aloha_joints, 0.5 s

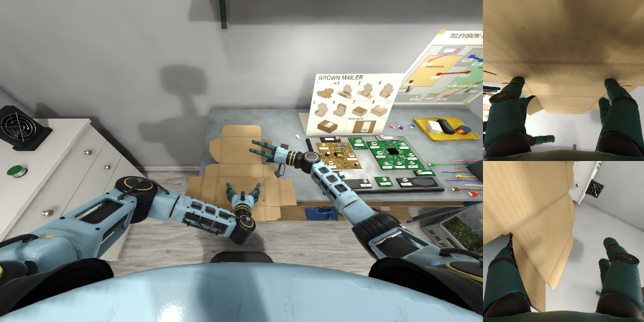R joints 21 25 -32 68 119 -46 -122, 558 -76 97, 42 88 -22, -29 36 89, 112, tips 19 -67 130, 19 66 131, -19 66 131, -19 -66 131. L joints 49 12 -115 97 -13 -87 25, 406 -9 28, 83 -3 -55, 3 100 -1, 112, tips 17 68 130, 19 -65 132, -19 -66 131, -19 66 131. Torso joints 761. Base. Head 0 56. Camera 121 -1 669, 56 0 -83, 0 -100 0
[0.854, 0.218, -2.008, 1.691, -0.224, -1.517, 0.437, 1.00, 0.017, 0.068, 0.130, 0.019, -0.065, 0.132, -0.019, -0.066, 0.131, -0.019, 0.066, 0.131, 0.366, 0.442, -0.567, 1.182, 2.072, -0.799, -2.129, 1.00, 0.019, -0.067, 0.130, 0.019, 0.066, 0.131, -0.019, 0.066, 0.131, -0.019, -0.066, 0.131, 0.761, 0.000, 0.000, 0.000, -0.002, 0.980]

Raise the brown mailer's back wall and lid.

[0.851, 0.209, -2.015, 1.665, -0.218, -1.505, 0.427, 1.00, 0.021, 0.063, 0.132, 0.019, -0.067, 0.131, -0.019, -0.066, 0.131, -0.019, 0.066, 0.131, 0.283, 0.600, -0.569, 1.494, 1.938, -0.888, -2.436, 1.00, 0.018, -0.065, 0.131, 0.019, 0.066, 0.131, -0.019, 0.066, 0.131, -0.019, -0.066, 0.131, 0.760, 0.000, 0.000, 0.000, -0.005, 0.979]
